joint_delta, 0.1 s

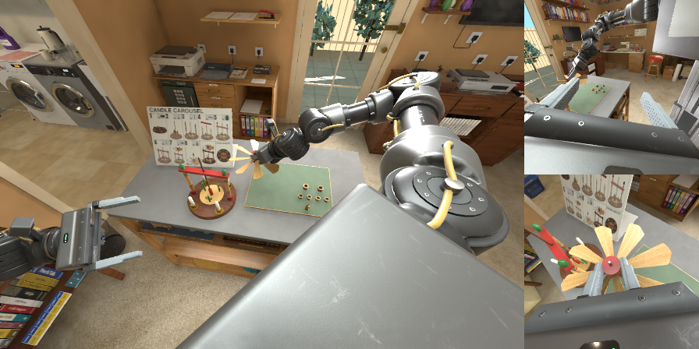R joints 84 71 -108 127 -27 -45 -67, 531 -371 251, 73 8 -67, 10 -99 0, 30. L joints 60 43 -70 106 -34 45 -142, 427 53 369, -37 -93 -7, -88 37 -29, 110. Torso joints 925. Base. Head -39 50. Camera 109 -49 756, 50 -41 -76, -64 -77 0

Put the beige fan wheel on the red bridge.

R562468529502398552556491 B500500500
